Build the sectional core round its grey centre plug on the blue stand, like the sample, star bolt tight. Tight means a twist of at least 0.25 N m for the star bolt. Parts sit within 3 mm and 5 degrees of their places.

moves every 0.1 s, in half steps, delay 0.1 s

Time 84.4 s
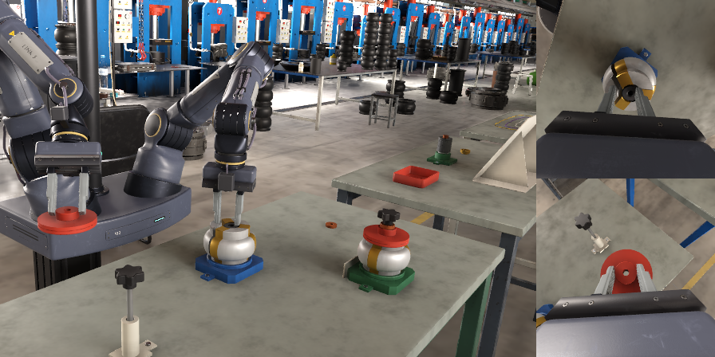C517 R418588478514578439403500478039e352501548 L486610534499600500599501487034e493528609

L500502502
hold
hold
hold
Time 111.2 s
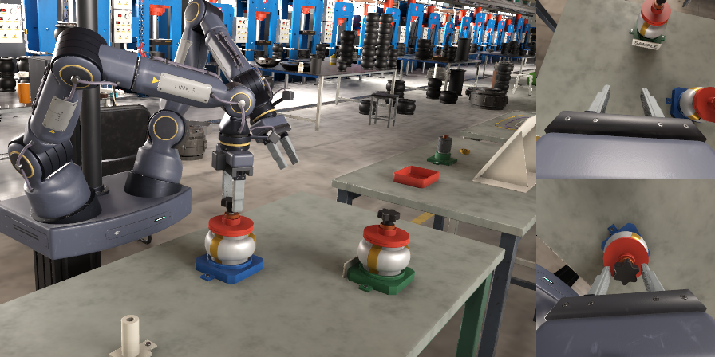C517 R488600533500600500550500414055e414523512 L522589586551580469448500414054e455503662

R498500500500378500500
R498498502500376500500
R498498502500376500500e505530474
R498500500500380500500
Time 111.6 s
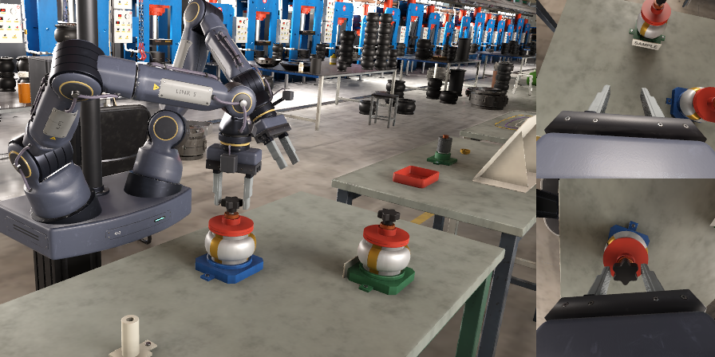C517 R488600533500600500600500497055e415530505 L522589586551580469448500414054e455503662

R498500500500378500500
R498498502500376498500
R498500502500378500500e506530479
R498500500500378500500
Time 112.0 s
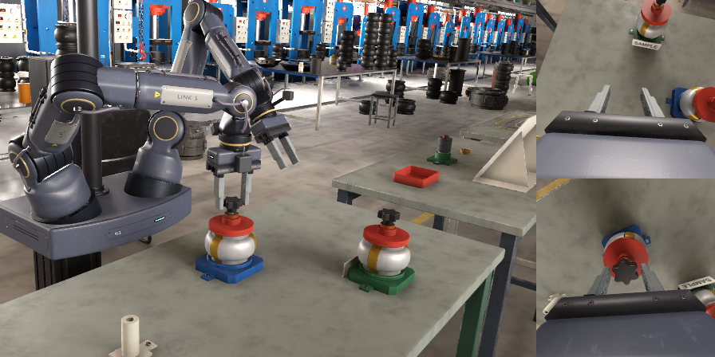C517 R488600533500600500565500576055e416535501 L522589586551580469448500414054e455503662

R498500500500376500500
R498498502500384500476
R498498502500426500500
hold
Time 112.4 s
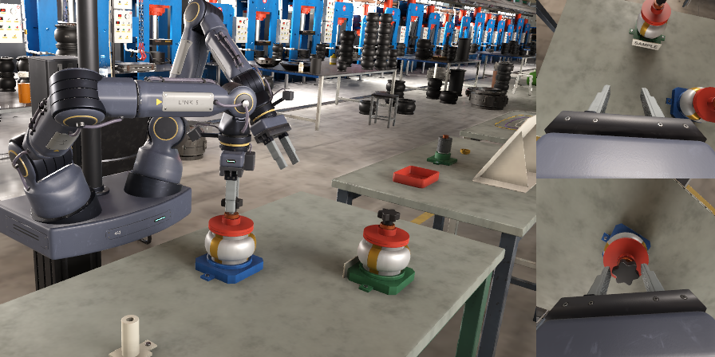C517 R488600533500600500488500599055e417540499 L522589586551580469448500414054e455503662

R498500500500496500500
hold
hold
hold
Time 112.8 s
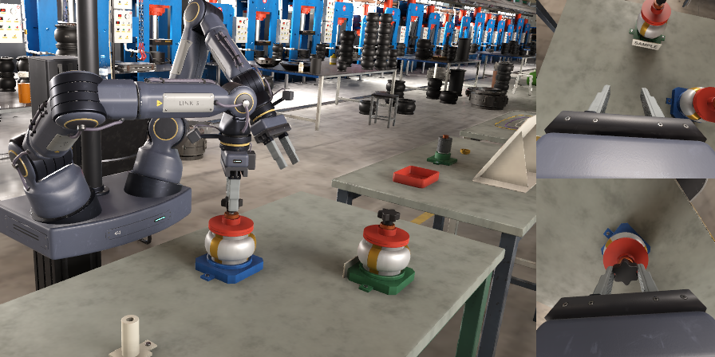C517 R488600533500600500483500598042e417540499 L522589586551580469448500414054e455503662

hold
R498498500500546500500e500498502
R498498500500594500500
R498498500500614500500
R498498500500614500500
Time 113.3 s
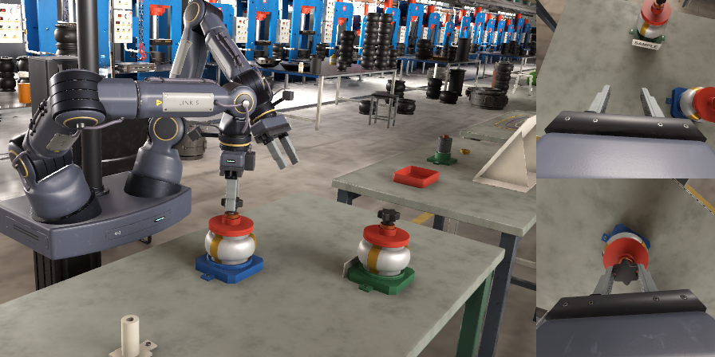C517 R488600533500600500526500597042e417537500 L522589586551580469449500414054e455503662

R498498500500614500500e495478515
R498498500500614500500
R498498500500614500500
R498498500498616500500e497478518
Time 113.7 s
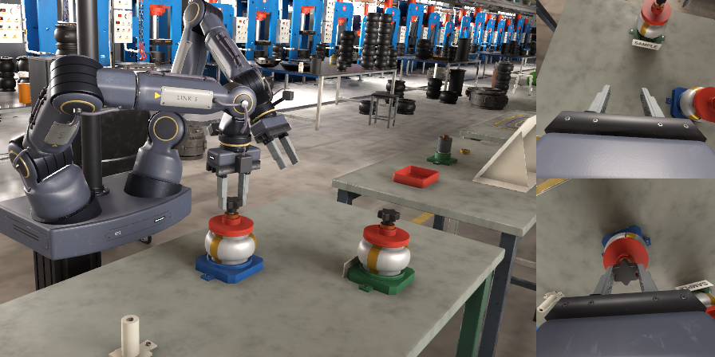C517 R488600533500600500589500546042e415532504 L522589586551580469448500414054e454503662

R498498500498616500500
R498498500498616500500
R498498500500614500500
R498498500500614500500
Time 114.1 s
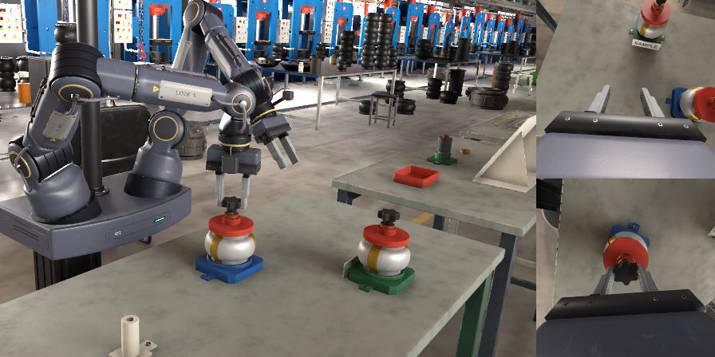C517 R488600533500600501593500464042e414527508 L522589586551580469449500414054e454503662

R498498500500614502500e500482520
R498498502500614502500
R498498502500616502500
R498498502500616502500
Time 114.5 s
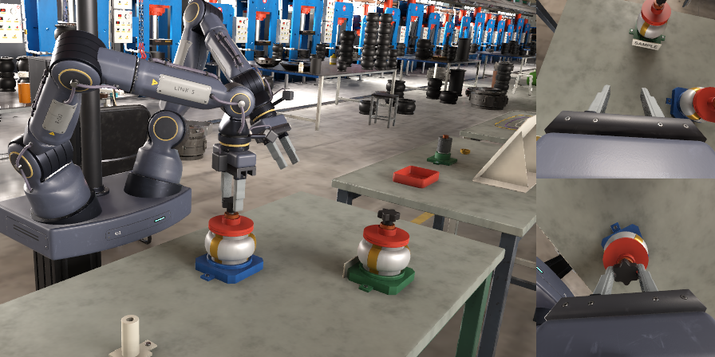C517 R488600533500600500536500407042e414522513 L522589586551580469449500414054e455503662

R498498502500616500500
R498498502500616500500e502486521
R498498502500614500500
R498498502500614500500
